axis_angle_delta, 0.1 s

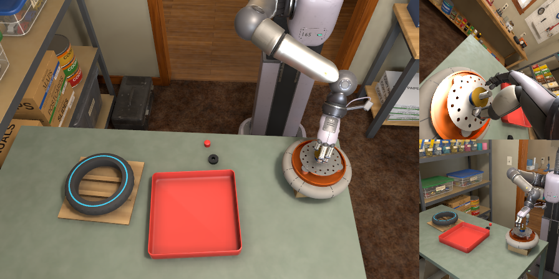R 566 -5 164, 0 0 -100, 96 -30 0, 54, tips 12 6 104, 20 73 105, 6 72 105, -8 34 55. Base. Camera 1129 -301 984, -58 -3 -81, -5 100 0

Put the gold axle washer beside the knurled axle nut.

position: 0.0 -0.1 -1.4; rotation: 0.65 -0.46 0.61 0.1; gripper: 5.4; thumb: 0.0 0.0 0.0; index: 0.0 0.0 0.0; middle: 0.0 0.0 0.0; ring: 0.0 0.0 0.0
